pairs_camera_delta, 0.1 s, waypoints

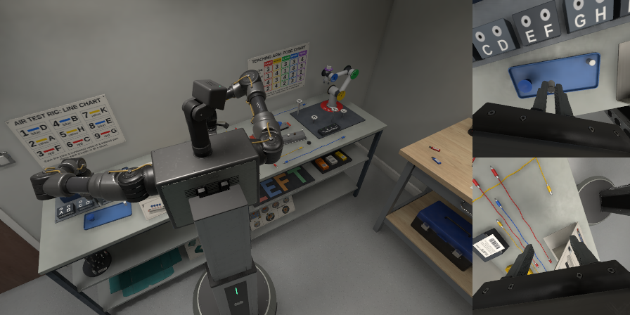R -127 -70 1520, 7 72 69, 22 66 -72, 71. L -750 244 1470, 7 72 70, 100 -2 -8, 15. Base. Camera 1248, -7 -72 -69

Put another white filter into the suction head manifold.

R: position x=-1 y=+0 z=+0 rotation rx=+0.2 ry=-0.3 rz=-0.2 | L: position x=+3 y=-9 z=-20 rotation rx=-0.4 ry=+0.0 rz=-0.2 grip=-2 | base forward=+0 left=+0 turn_left=+0.1
